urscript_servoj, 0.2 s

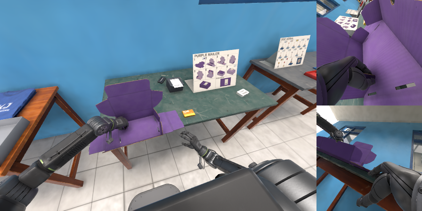R joints -16 44 -30 77 20 60 21, 369 -253 727, 71 57 -41, 41 14 90, 65, tips 12 0 105, 17 78 107, 3 79 105, -11 79 102, -23 79 90. L joints 41 39 -62 102 49 -51 -18, 511 89 795, 25 10 -96, -39 92 -1, 0, tips 13 -33 104, 16 -44 104, 3 -42 105, -11 -42 101, -23 -43 91. Torso joints 704. Base. Camera 125 -23 1373, 65 -18 -74, -27 -96 0
servoj([-0.2843, 0.7729, -0.5322, 1.3514, 0.3406, 1.0509, 0.3714]) # right
rq_move(48) # right
set_thumb([0.012, 0.000, 0.105]) # right
set_index([0.017, 0.078, 0.107]) # right
set_middle([0.003, 0.079, 0.105]) # right
set_ring([-0.011, 0.079, 0.102]) # right
set_little([-0.023, 0.079, 0.090]) # right
servoj([0.7132, 0.6835, -1.0735, 1.7754, 0.8569, -0.8892, -0.3107]) # left
rq_move(255) # left
set_thumb([0.013, -0.033, 0.104]) # left
set_index([0.016, -0.044, 0.104]) # left
set_middle([0.003, -0.042, 0.105]) # left
set_ring([-0.011, -0.042, 0.101]) # left
set_little([-0.023, -0.043, 0.091]) # left
set_torso([0.704])
set_base([0.000, 0.000, 0.0000])

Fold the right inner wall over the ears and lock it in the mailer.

servoj([-0.2009, 0.7890, -0.5435, 1.3524, 0.3401, 0.9670, 0.4319]) # right
rq_move(35) # right
set_thumb([0.012, -0.002, 0.105]) # right
set_index([0.018, 0.083, 0.105]) # right
set_middle([0.003, 0.081, 0.105]) # right
set_ring([-0.011, 0.081, 0.102]) # right
set_little([-0.023, 0.082, 0.089]) # right
servoj([0.7045, 0.6763, -1.0829, 1.7474, 0.8585, -0.8746, -0.3251]) # left
set_thumb([0.015, -0.052, 0.095]) # left
set_index([0.016, -0.034, 0.100]) # left
set_middle([0.004, -0.037, 0.102]) # left
set_ring([-0.011, -0.041, 0.101]) # left
set_little([-0.023, -0.042, 0.091]) # left
set_torso([0.703])
